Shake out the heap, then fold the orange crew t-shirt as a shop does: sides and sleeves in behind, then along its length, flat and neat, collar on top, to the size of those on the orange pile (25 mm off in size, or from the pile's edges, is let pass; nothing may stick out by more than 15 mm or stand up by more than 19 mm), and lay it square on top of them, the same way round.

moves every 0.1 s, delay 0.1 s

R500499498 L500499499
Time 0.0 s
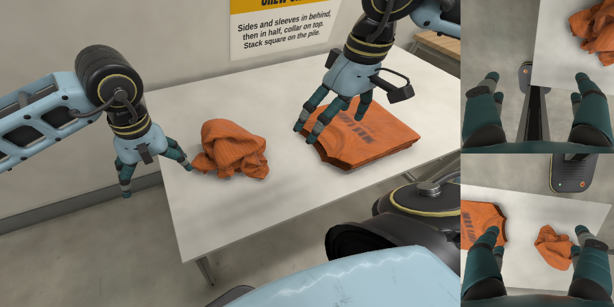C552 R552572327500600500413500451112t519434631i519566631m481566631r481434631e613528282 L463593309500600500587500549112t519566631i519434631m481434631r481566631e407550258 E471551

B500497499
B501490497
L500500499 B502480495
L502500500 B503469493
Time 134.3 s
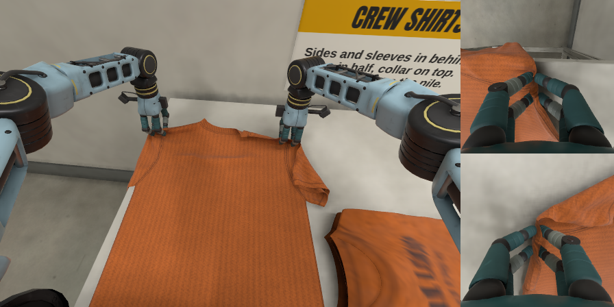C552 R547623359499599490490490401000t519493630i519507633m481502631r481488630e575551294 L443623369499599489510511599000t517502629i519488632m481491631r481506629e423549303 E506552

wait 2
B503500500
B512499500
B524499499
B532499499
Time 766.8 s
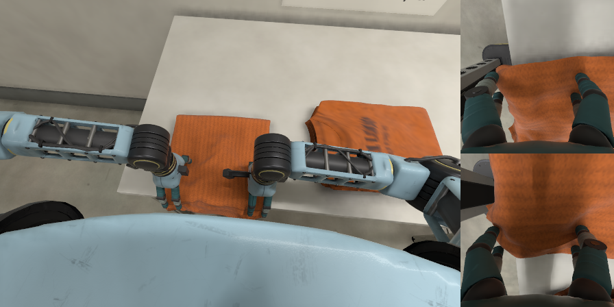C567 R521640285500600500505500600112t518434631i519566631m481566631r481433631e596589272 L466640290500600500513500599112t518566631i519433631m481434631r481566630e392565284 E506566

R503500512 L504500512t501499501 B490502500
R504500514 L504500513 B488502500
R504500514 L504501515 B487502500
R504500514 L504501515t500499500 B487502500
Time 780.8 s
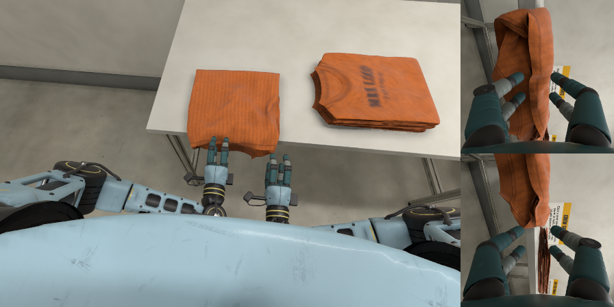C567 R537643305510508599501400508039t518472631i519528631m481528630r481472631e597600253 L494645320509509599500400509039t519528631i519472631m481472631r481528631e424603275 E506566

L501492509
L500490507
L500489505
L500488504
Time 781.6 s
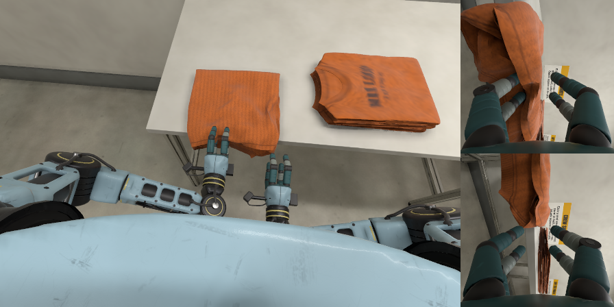C567 R537643305510508599501400508039t518472631i519528631m481528630r481472631e597600253 L495638324510509599501400509040t519528631i519472631m481472631r481528631e422600279 E506566

L500487505
L500489504
L500492503
L501495501
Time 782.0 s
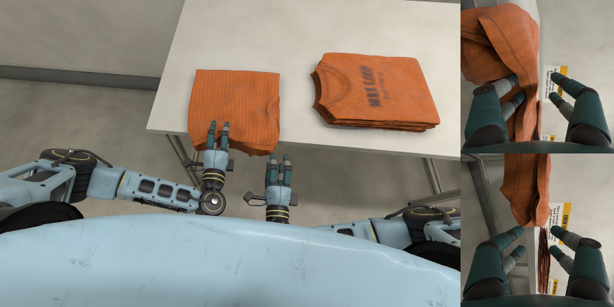C567 R537643305510508599501400508039t518472631i519528631m481528630r481472631e597600253 L495634326510509599501400509040t519528631i519472631m481472631r481528631e421598280 E506566

hold
L500499500
hold
hold
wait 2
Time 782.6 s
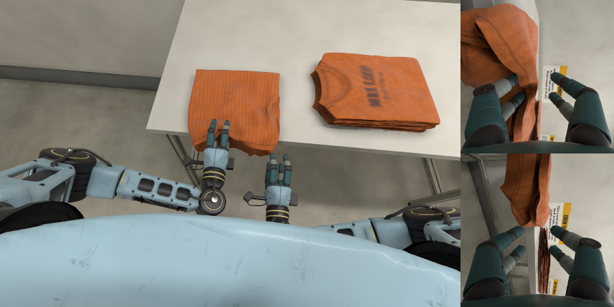C567 R537643305510508599501400508039t518472631i519528631m481528630r481472631e597600253 L495633327510509599501400509040t519528631i519472631m481472631r481528631e420598280 E506566

hold
L499499502495500501500
R500499500499499501500 L499498504489500502500
L498498507484500503500
L497498508481500502500
R500500499500500500500 L496498508480500502500
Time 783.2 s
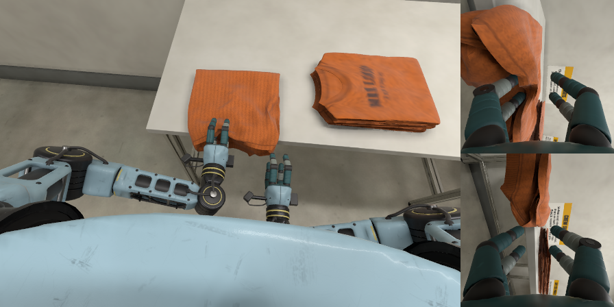C567 R537643305509509599501400509039t518472631i519528631m481528630r481472631e598600253 L495633328509519598502402519040t519528631i519472631m481472631r481528631e418596281 E506566

R499500499 L494498508479500502500
R496499501498500500500 L493498507479500502500
R493499504496500500500 L491498507479500502500
R491499506494500500500 L489499507480500502500
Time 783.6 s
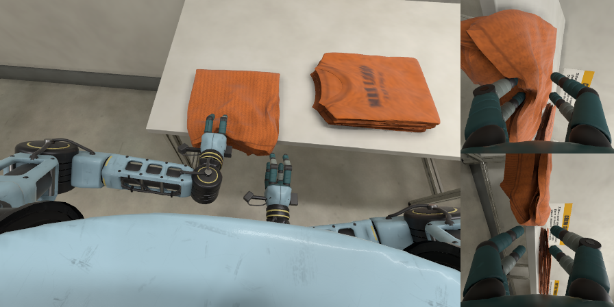C567 R536643305509510599501400510039t518472631i519528631m481528630r481472631e598600253 L493634331508541591504409541040t519528631i519472631m481472631r481528631e414593283 E506566

R490499507494500501500e497499508 L488500506481500502500
R490498506494500501500 L487500505483500502500
R490498506494500501500 L486500503486500501500
R490498507494500501500 L485499502490500501500
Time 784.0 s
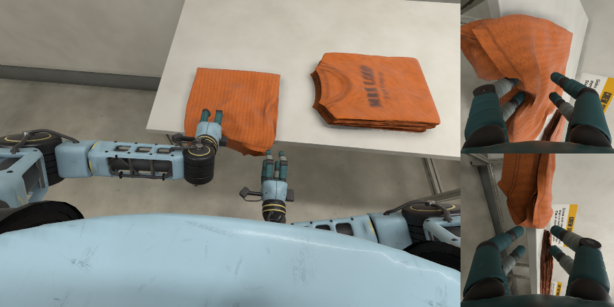C567 R533643307509516598502401516039t518472631i519528631m481528630r481472631e597600255 L489634333507561579506420560040t519528631i519472631m481472631r481528631e410588284 E506566

R490499507493500501500 L485499501494500500500e487488500
R490499507493500501500 L485499500
R490499506493500500500 L486500500
R490498507494500500500 L488500499
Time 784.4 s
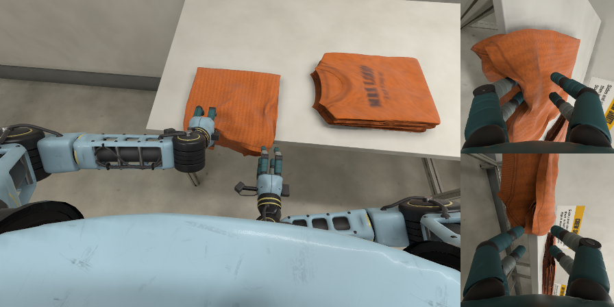C567 R530643310509524597503403524039t518472631i519528631m481528630r481472631e595600256 L484634333507568573507426567040t519528631i519472631m481472631r481528631e406584284 E506566

R490498507494499501500 L490500499
R491499507494499501500 L492500499
R491499506494500501500 L495499499
R494499504 L497499499
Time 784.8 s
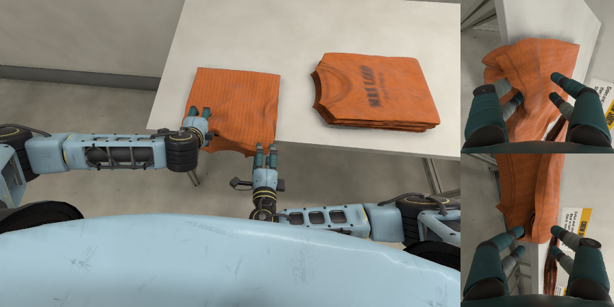C567 R527642312508531595503405531039t518472631i519528631m481528630r481472631e594600258 L481634333507568573507426567040t519528631i519472631m481472631r481528631e403583283 E506566

R496499502497500500500
R499499500
hold
hold
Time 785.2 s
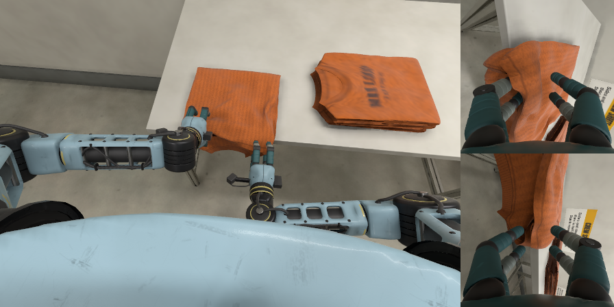C567 R525642314509535593503406535039t518472631i519528631m481528630r481472631e593600259 L480634333507568573507426567040t519528631i519472631m481472631r481528631e402582283 E506566

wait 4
L500500499t500497500i500503500m500503500r500497500
L500501500499500501500t500495500i500504500m500504500r500495500
L499502499m500504500
L500502498t500496500i500504500m500504500r500496500
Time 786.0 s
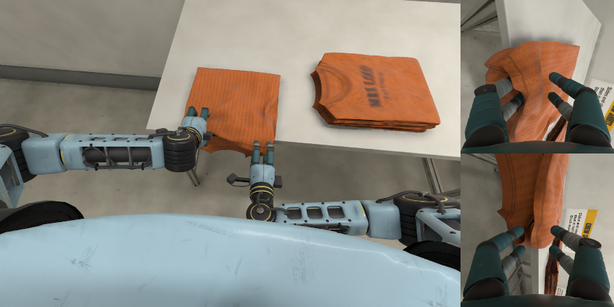C567 R525642313509535593503406535039t518472631i519528631m481528630r481472631e593600259 L480635333507568573507427568034t519524631i519474631m481475631r481525631e402582283 E506566

L500502497t500496500i500504500m500504500r500496500
L500502496t500496500i500504500m500504500r500496500
L500502496t500496500i500504500m500504500r500496500
L499503496t500496500i500504500m500504500r500496500
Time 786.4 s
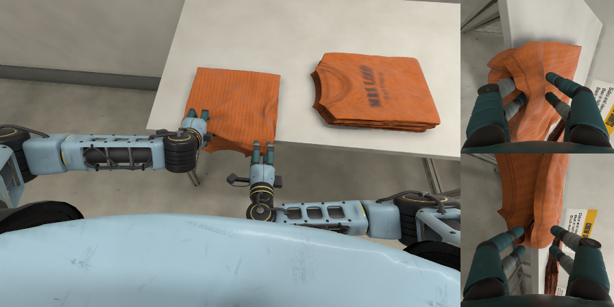C567 R525642313509535593503406535039t518472631i519528631m481528630r481472631e593600259 L480635332507568573507427568025t519520631i519478631m481479631r481521631e402583283 E506566

Lt500496500i500504500m500504500r500496500
L500503497t500496500i500504500m500504500r500496500
L500503496t500496500i500504500m500504500r500496500
L500503496t500496500i500504500m500504500r500496500
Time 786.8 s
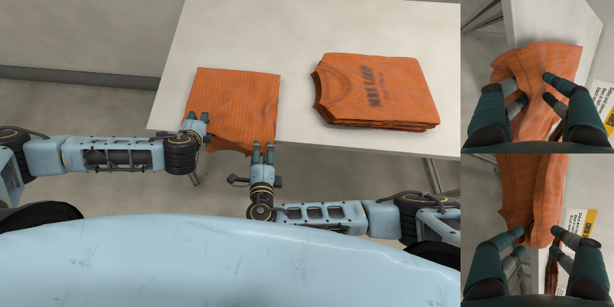C567 R525642313509535593503406535039t518472631i519528631m481528630r481472631e593600259 L480636332507568573507427568016t519515631i519482631m481483631r481516631e402583282 E506566

L500502496t500496500i500499500m500504500r500496500
L500502496t500496500m500498500r500501500
L500502496t500495500
L500502497t500495500
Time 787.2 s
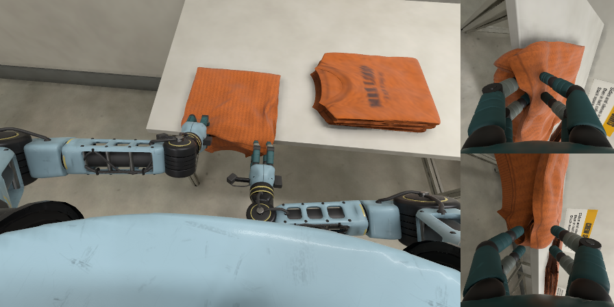C567 R525642313509535593503406535039t518472631i519528631m481528630r481472631e593600259 L480637331506568573507427568012t519510631i519482631m481485631r481514631e402583282 E506566

Lt500495500
Lt500495500
L500500499t500495500
L500499499t500495500
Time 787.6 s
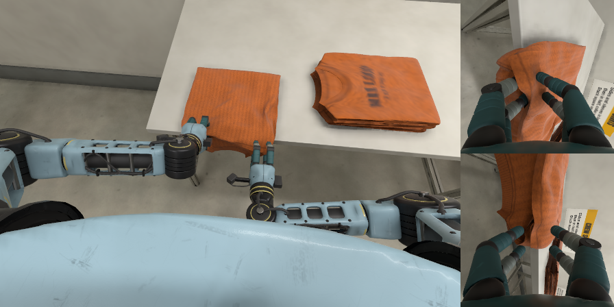C567 R525642313509535593503406535039t518472631i519528631m481528630r481472631e593600259 L480638330507568573507427568007t519505631i519481631m481483631r481516631e402584281 E506566

L501496499t500493496i500512496m500512496r500488496
L503492499t500486491i500524490m500524490r500476489
L505488499t500481487i500532483m500531483r500469483
L507486498t500481488m500525486r500475485
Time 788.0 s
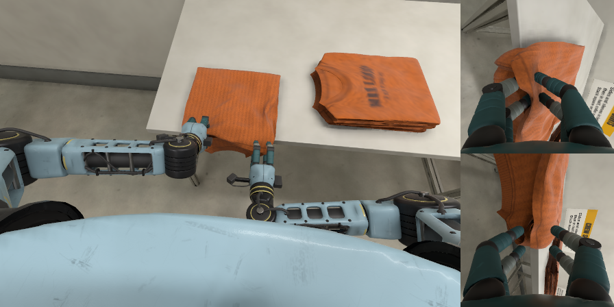C567 R525642313509535593503406535039t518472631i519528631m481528630r481472631e593600259 L480637330506569573507427568001t519502630i519484630m481490629r481509629e402583282 E506566

L507486498i500530484
L507489498
L505492499
hold
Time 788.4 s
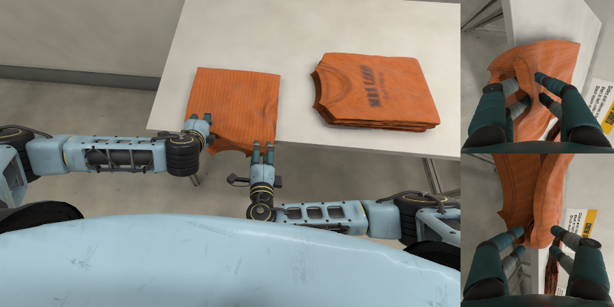C567 R525642313509535593503406535039t518472631i519528631m481528630r481472631e593600259 L482633330506569572507427568001t519502630i519484630m481490629r481508629e403583283 E506566

hold
L500499499
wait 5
L500496500
L500491500
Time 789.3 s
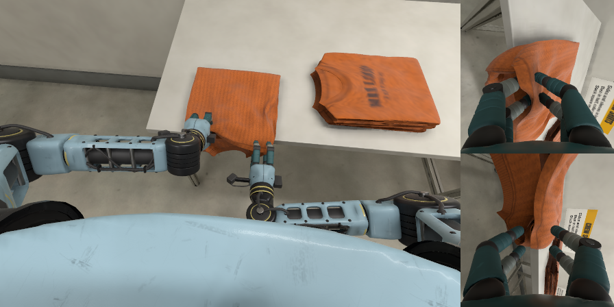C567 R525642313509535593503406535039t518472631i519528631m481528630r481472631e593600259 L483632330506569573507427568001t519502630i519484630m481490629r481508629e404583283 E506566

L501486501
L501482502
L501480504
L501479504
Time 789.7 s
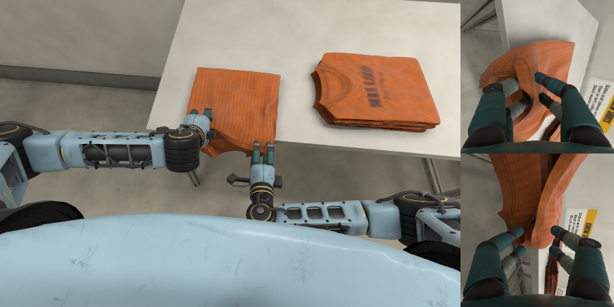C567 R525642313509535593503406535039t518472631i519528631m481528630r481472631e593600259 L483628331507569573507427568001t519502630i519484630m481490629r481508629e404582284 E506566

L500481504
L500485503
L500490501
hold
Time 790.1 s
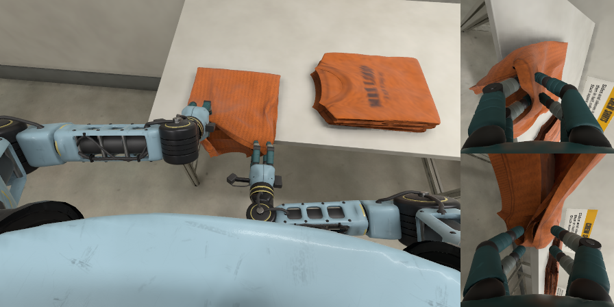C567 R525642313509535593503406535039t518472631i519528631m481528630r481472631e593600259 L483622332506569572507427568001t519502630i519484630m481490629r481508629e403580285 E506566

hold
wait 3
R498497499
R496495499499500500500
R494494501497500500500
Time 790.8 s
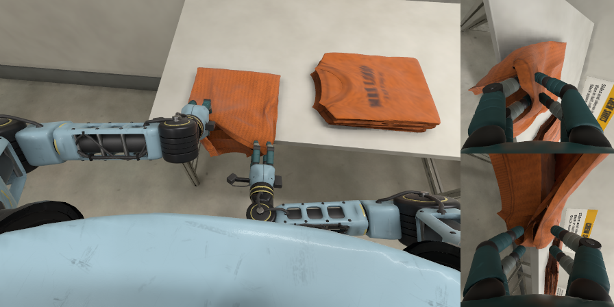C567 R525642313509535593503406535039t518472631i519528631m481528630r481472631e593600259 L483621332506568573507427568001t519502630i519484630m481490629r481508629e403580286 E506566

R495495503496500500500
R497496507495500501500
R499497509494500501500
R501496511494500501500
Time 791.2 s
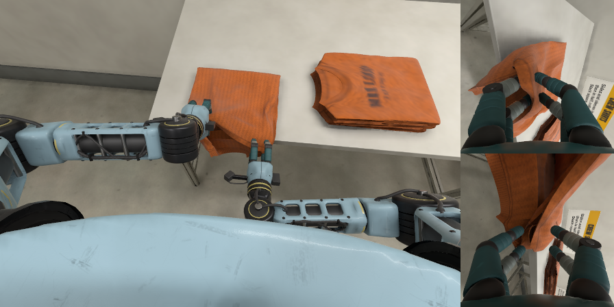C567 R523641314508539592504408538039t518472631i519528631m481528630r481472631e592600260 L483621332506568573507427568001t519502630i519484630m481490629r481508629e403580286 E506566

R501495511494500500500
R502494512493500500500e503493509
R501492512492500501500e503492510
R501491512492500501500e503492510
